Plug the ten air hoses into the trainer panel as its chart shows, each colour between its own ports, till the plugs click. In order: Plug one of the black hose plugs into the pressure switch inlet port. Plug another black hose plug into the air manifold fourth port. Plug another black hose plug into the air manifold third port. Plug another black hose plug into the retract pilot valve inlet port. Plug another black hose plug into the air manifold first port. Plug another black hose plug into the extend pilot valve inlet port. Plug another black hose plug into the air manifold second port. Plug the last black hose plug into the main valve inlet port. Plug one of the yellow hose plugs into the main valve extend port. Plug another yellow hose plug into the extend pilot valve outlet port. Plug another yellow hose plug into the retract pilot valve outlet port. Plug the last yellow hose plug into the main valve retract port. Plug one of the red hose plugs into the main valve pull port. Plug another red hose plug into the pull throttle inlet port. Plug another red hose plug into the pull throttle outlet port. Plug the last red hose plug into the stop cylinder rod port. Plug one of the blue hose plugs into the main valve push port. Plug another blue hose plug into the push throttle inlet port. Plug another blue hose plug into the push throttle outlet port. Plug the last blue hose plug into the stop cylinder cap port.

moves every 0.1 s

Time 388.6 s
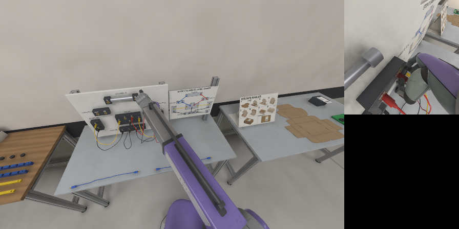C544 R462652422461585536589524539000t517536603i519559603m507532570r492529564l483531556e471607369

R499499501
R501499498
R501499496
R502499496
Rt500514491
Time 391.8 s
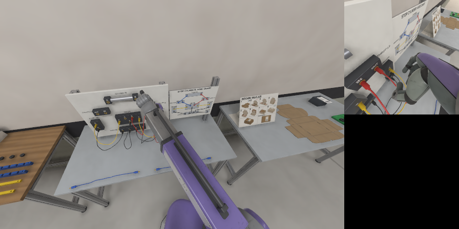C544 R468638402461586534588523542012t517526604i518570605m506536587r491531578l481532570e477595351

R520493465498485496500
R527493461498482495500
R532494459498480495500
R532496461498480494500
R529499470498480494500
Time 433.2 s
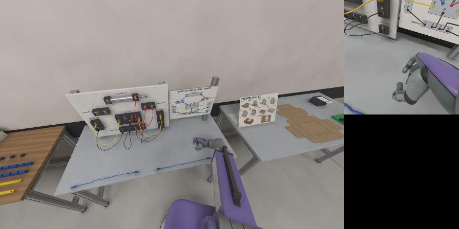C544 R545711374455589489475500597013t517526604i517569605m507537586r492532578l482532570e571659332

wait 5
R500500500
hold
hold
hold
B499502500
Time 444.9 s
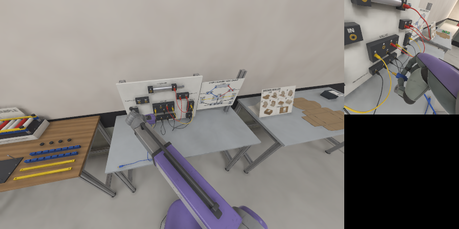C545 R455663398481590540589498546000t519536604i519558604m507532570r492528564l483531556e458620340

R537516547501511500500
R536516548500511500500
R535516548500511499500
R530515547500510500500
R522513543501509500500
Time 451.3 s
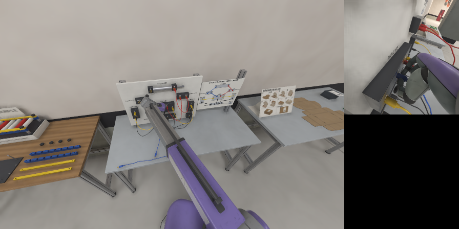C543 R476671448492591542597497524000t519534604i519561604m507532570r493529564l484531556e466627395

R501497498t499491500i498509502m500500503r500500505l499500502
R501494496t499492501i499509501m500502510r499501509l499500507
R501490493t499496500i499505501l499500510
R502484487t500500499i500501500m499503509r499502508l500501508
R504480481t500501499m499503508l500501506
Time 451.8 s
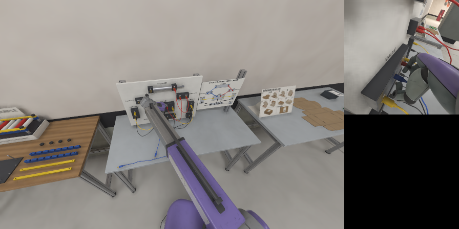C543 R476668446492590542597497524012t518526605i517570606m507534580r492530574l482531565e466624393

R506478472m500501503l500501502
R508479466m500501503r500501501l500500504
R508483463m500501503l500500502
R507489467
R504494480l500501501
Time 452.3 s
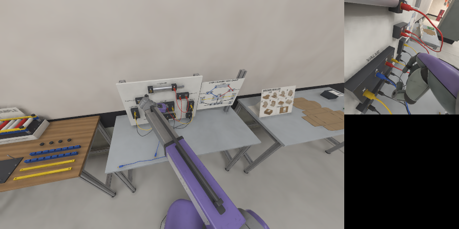C543 R478660433492590542597498524012t518526604i517570606m506536586r491531578l482532569e469617378

R502497492
hold
R501499499l500500501
hold
R502498496500498500500
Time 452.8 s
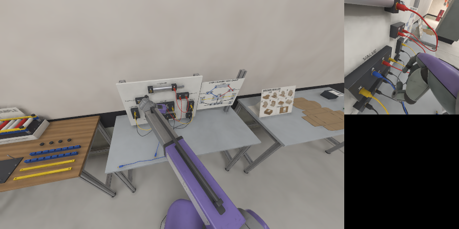C543 R479659429492590542597497524012t518526604i517570606m506536587r491531578l482532570e470616376

R503498492500493500500
R503499486500487500500
R502503481500483500500
R501507479500481501500
R500511480500480501500
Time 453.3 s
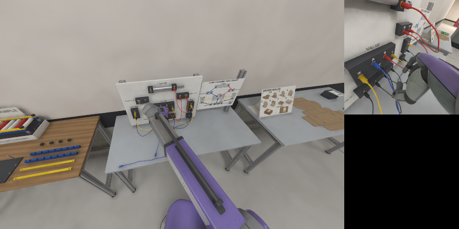C543 R479660423483591539590497544012t518526604i517570606m506536587r491531578l482532570e477617366

R500512482501479501500
R499513482501479501500
R499514482500480501500
R499514483500480500500
R498514483500479500500
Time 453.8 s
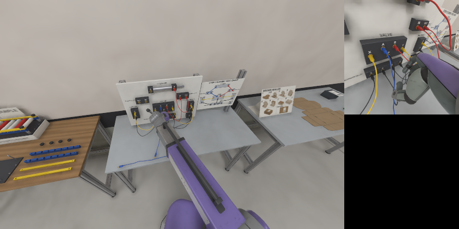C545 R474671406469590530566498575012t518526604i517570606m506536587r491531578l482532570e485626347

R498515483500479501500
R498514483500479501500
R499514484500480501500
R498515484500480501500
R497515484499479501500
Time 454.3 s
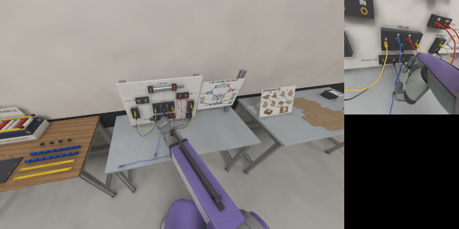C545 R472679398460590517536498593012t518526604i517570606m506536587r491531578l482532570e495632340

R498515484500479501500
R498514485500480501500
R497515485500480501500
R497515484499479500500
R497515484499479500500
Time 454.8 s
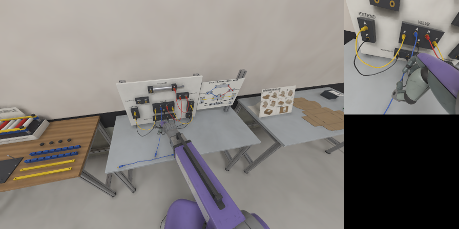C545 R470686390457590502502498600012t518526604i517570606m506536587r491531578l482532570e503638338

R497515485499479501500
R496515485499479501500
R496515485499479501500
R497516484499479500500
R496516485499479501500
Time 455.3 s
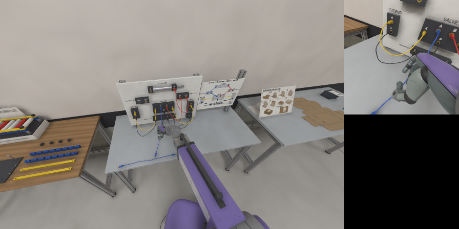C545 R468694382458590487467499595012t518526604i517570606m506536587r491531578l482532570e509645340

R496516485500479501500
R496516485500479501500
R496515485499479500500
R496516485499479500500
R496516485499479500500
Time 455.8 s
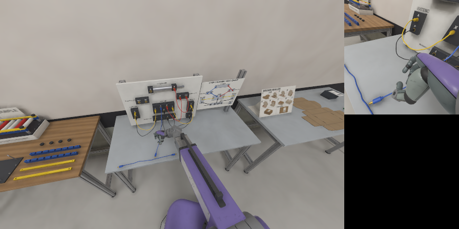C545 R466703374465590473437499577012t518526604i517570606m506536587r491531578l482532570e511652345

R496516486499480501500
R496516486499480500500
R497517486499479500500
R496517486499479500500
R496518488499479500500
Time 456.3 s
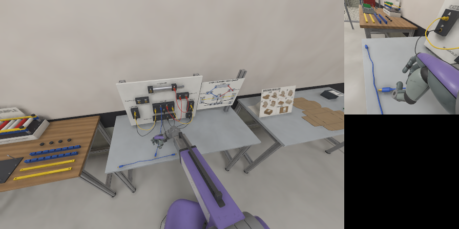C545 R464711367477589462414499551012t518526604i517570606m506536587r491531578l482532570e509659352

R497519489500480500500
R497520491500479500500
R498520493499480500500
R498520496499481500500
R499517498500484500500
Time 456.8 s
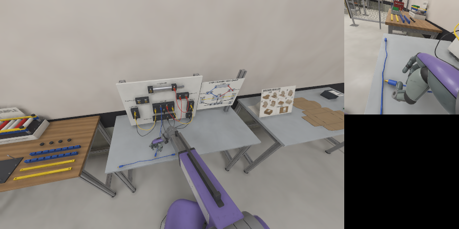C543 R466719371490589456402500522012t518526604i517570606m506536587r491531578l482532570e507666367

R499514499500487500500
R500509500500491500500
hold
hold
hold
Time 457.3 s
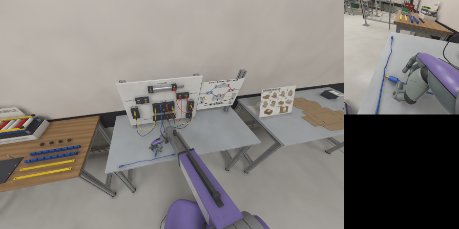C543 R466722371495589455401500511012t518526604i517570606m506536587r491531578l482532570e504670372

R501501495505501499500
R500503490511502498500
R500504487515502498500
R500505487515502498500
R501509490
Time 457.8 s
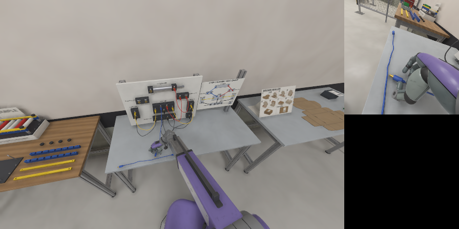C545 R463727360497596472401500512012t518526604i517570606m506536587r491531578l482532570e501671354

R501512494504501499500
R500511498
R500508499
R500505499
R501503499
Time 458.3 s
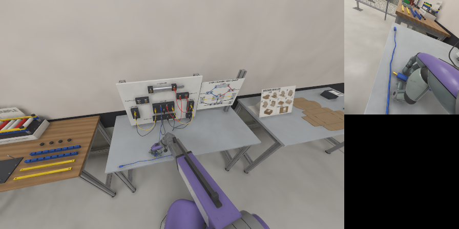C545 R462732359497596474401501513011t518526604i518569605m506536587r491531578l482532570e501674351

hold
hold
hold
Rt500502500i500499501
Rt499505500i500496500
hold
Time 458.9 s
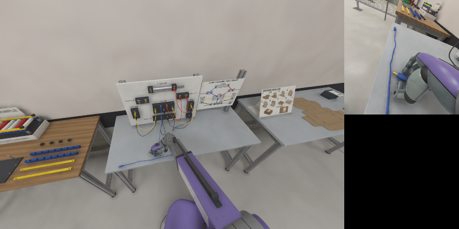C545 R462732359497596474401500513009t518528604i518568605m506536587r491531578l482532570e501674351

Rt500503500i500496500
Rt500502500i500496500
Ri500496500
Rt500502500i501496500
Rt500503501i501496500
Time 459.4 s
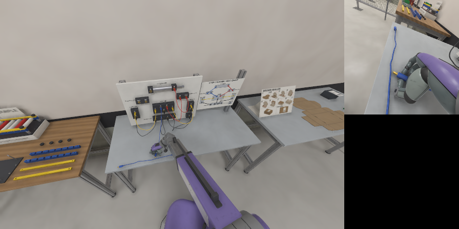C545 R463732359497596474401501513001t518533604i519561604m506536587r491531578l482532570e501674351

Rt500503500i501496499
Rt500503501i500498500
Rt500502499i500497498m500500499
Rt500505497i501493496m500498496r500499496l501499497
Rt501508496i502490495
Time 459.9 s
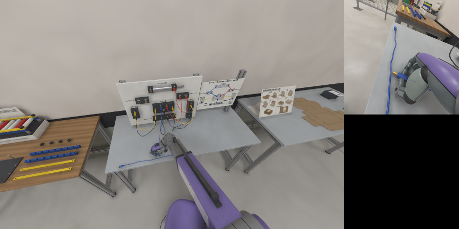C545 R463732359497596474401501513000t518535603i519559604m506535584r492531576l482532568e501674351

Rt501508496m500498496r500499496l502499496
Rm500498496r500499496l502500496
Rt500508497i501491495m500498496r500499496l502500496
Rm500499496r500499496l501499496
Rm500499496r500499496l500499496
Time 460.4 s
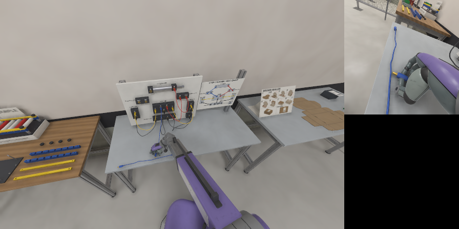C545 R463732359497596474401501513000t518536604i519559604m506533578r492529571l484531562e501674351

R500496500t501508496m500499496r500499496l500499496
R500490500m500499496r500499496
R501483500500503500500t501507496i502492495m500499496r500499496l501501498
R501479500499508499500t500504498i501494497m500500496r500500496
R500476502499513497500t500503498i501495497l500501499
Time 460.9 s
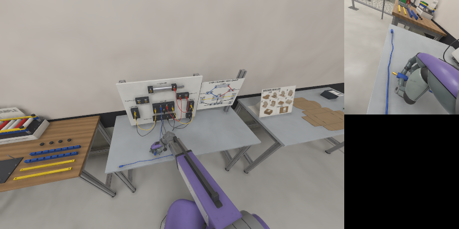C545 R463726359496596473402502520000t518536604i519559605m507532572r492528566l484531557e501670350

R499475505498517495500m500501499l500500501
R498475507498519495500r500501498
R497475510497520495500t500504497i501493496m500501499r500501498
R497476512497520496500t501505497i502492496r500500497l501500500
R496477514497520496500t501506497i502491495
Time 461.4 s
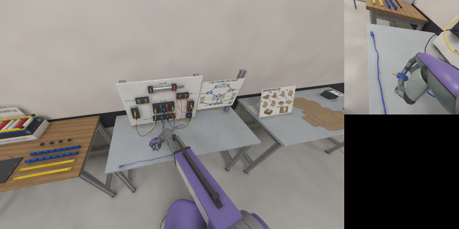C545 R461714364495595470414511549000t518536604i519559605m507533571r492529565l483531557e499658346

R496478514497520496500t501507496
R496478514497520496500t501508496i501490494m500500499
R496478514496520496500
R496478515496520497500
R496479516496520497500
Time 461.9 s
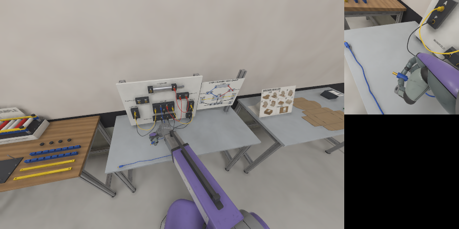C545 R458704371490593466436521574000t518536604i519559604m507533570r492529564l483531557e495648347

R496480515496520498500
R496479516495520498500
R496479515495520498500
R496479516495520498500
R496480515495520499500
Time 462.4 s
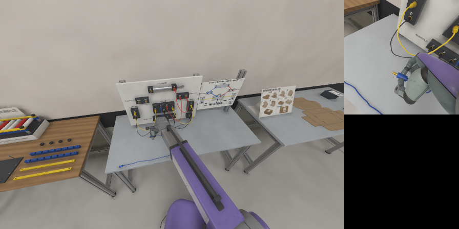C545 R456694379481591463466530589000t518536604i519559604m507533570r492529564l483531557e490639351

R497479516495520499500
R497480516495520499500
R496479516494521500500
R496480516494520500500
R497480516495520501500
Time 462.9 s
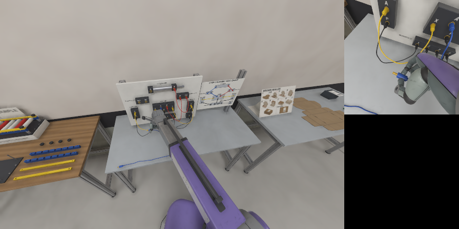C543 R457681395468587463499539592000t518536604i519559604m507533570r492529564l483531557e488627364

R497480516495520501500
R496480516495520501500
R496480516495520501500
R496480515495520502500
R496480515495520503500
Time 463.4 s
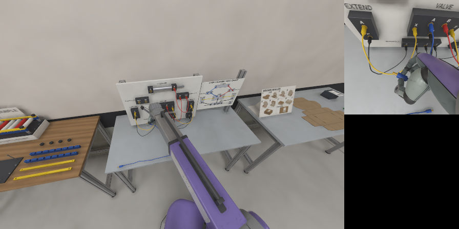C543 R454672403454583469529547584000t518536604i519559604m507533570r492529564l483531557e484619370

R496480515495520503500
R496480516496520503500
R497480516496520503500
R497481516496520504500
R496481515496520504500
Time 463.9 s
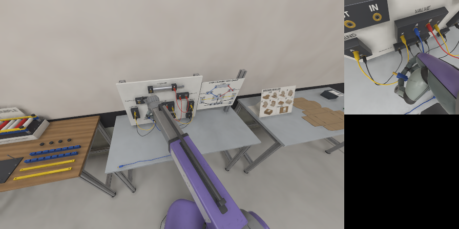C543 R452663412441578481552555566000t518536604i519559604m507533570r492529564l483531557e481611377

R496481515497520504500
R496481516497520504500
R496481516497520505500
R495482517498520505500
R495483516498520505500
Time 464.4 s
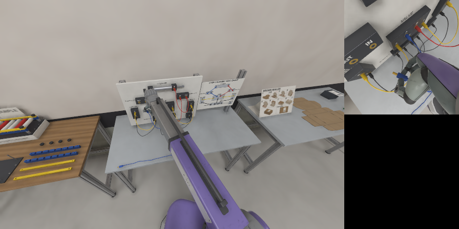C543 R449654421432573499566562542000t518536604i519559604m507533570r492529564l483531557e478604383

R495484517498520506500
R496485518499520506500
R496489519499519505500
R496494518499517504500
R496498516500513504500
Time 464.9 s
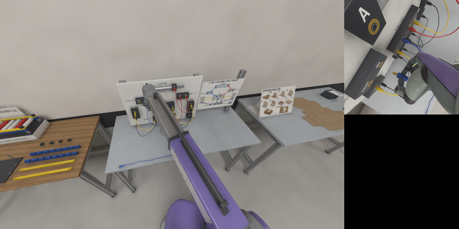C543 R446649431429567520570569519000t518536604i519559604m507533570r492529564l483531557e474600389

R497500515500508503500
R498501512500504501500t500506496i502491495
Rt500504498i501494497
Rt500503498i501495497m500500501l500500501
Rr499501499l500500502
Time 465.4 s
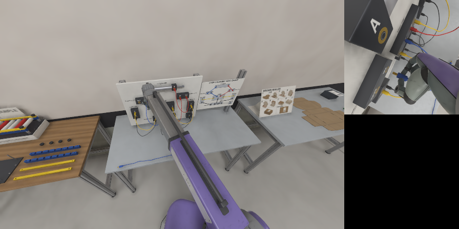C543 R445650435429566524570570515000t517536604i519560605m507533570r492529564l483531557e473601393

Rm500500502
R501498499
hold
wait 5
R500499503501502501500
R500499506501503502500
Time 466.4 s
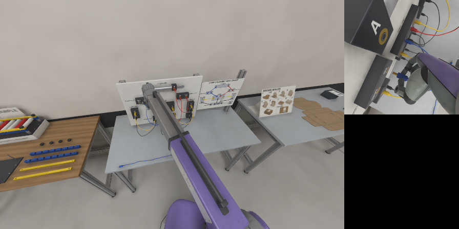C543 R445650436429566525570570515000t517536604i519560605m507533572r492529565l483531557e473601393

R500499507
R500498506
R500498505
R500498504
R500499503
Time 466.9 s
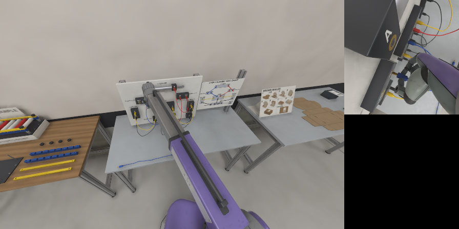C543 R445650439428565526569571514000t517536604i519560605m507533572r492529565l483531557e473601396

R500499502
R500499502
R500498502
hold
hold
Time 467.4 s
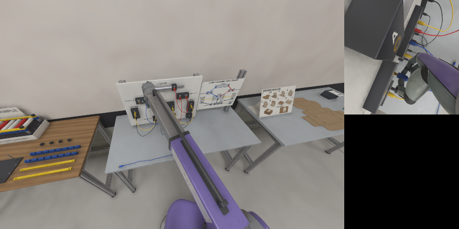C543 R444650440428565526569571514000t517536604i519560605m507533572r492529565l483531557e472601397

Ri501493496r500500499
Rt501504498i502492496m500500499
Rt501505497i502491495r500500498l501500500
Rt501509495i503488492l501500501
R500499501t502514492i503484489
R500499502i503484489l501500500
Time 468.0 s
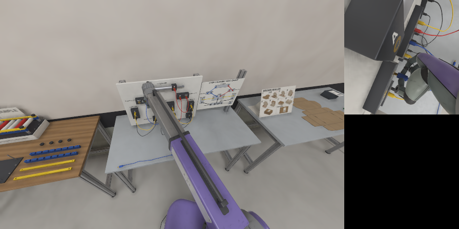C543 R444650440428565526569571514000t517536603i520559604m507533571r492529565l483531557e472601397

R500498503t502515492i502484489m500500499
R499498504
R499498505t502515491
R499498505
R499498506
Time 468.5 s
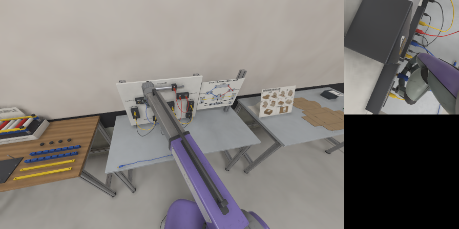C545 R440652434428565525569571515000t516537603i519559604m507533570r492529564l483531557e468603392

R498498507
R498498508
R498498507
R499498505
hold
hold
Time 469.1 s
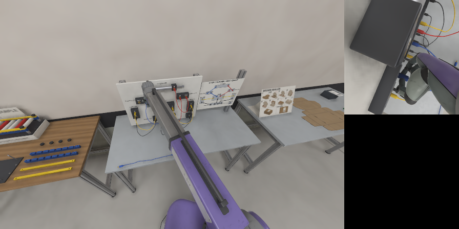C545 R439652436428565525569571515000t516537603i519559604m507533570r492529564l483531557e467604394

R500498501
R501498498
R502498496
R502498496
R502498496
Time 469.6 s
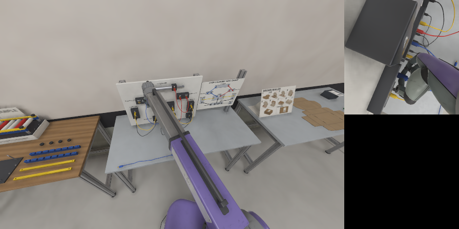C543 R444650442428565526569571514000t517537603i519559604m507533570r492529564l483531557e472601399

hold
hold
R501498498t500508496i501492496r500500499
R501498499t499500500i499500500r500500501l500500501
R501498500t500499500i500501500r499500500l499500500
Rr500500499l500500499
